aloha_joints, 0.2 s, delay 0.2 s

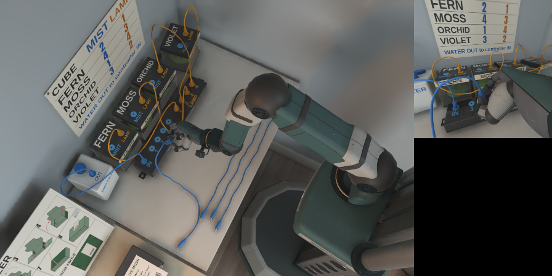R joints -11 56 121 -58 53, 603 145 133, 42 57 -70, 87 -48 13, 2, tips 18 34 107, 18 57 108, 7 45 63. Torso joints 725. Base. Camera 253 470 1361, 19 -31 -93, -83 -56 2
[-0.197, 0.981, 2.104, -1.011, 0.927, 0.02, 0.018, 0.034, 0.107, 0.018, 0.057, 0.108, 0.007, 0.045, 0.063, 0.725, 0.000, 0.000, 0.000]

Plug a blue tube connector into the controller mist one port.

[-0.222, 1.178, 1.809, -0.930, 1.152, 0.00, 0.020, 0.051, 0.097, 0.022, 0.042, 0.098, 0.007, 0.045, 0.063, 0.725, 0.000, 0.000, 0.001]
